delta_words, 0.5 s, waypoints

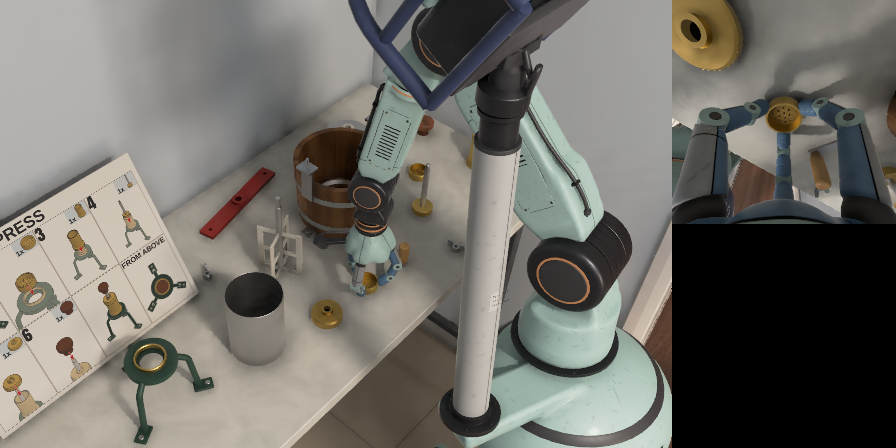R 83 1187 1002, 0 100 0, 41 0 91, 39, tips 0 -28 146, 23 14 146, -24 13 146. Base. Camera 1205, 1 72 70, 100 -2 0

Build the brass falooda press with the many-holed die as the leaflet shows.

R left 2 up 32 near 2 close 15t500508497i488493495m511494496 B500500500
